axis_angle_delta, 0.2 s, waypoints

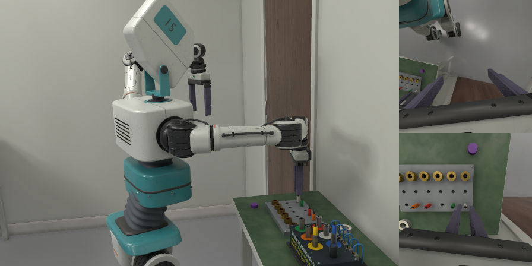R 552 -167 64, 0 0 -100, 50 87 0, 22. L 360 255 343, 0 0 -100, 0 100 0, 128. Base. Camera -417 -1294 652, 43 87 -23, 89 -45 -5

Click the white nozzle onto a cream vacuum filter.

right position: 0.0 0.0 -1.6; rotation: -0.95 -0.24 -0.21 0.1
left position: 0.0 0.0 0.0
base: 0.0 0.0 0.0
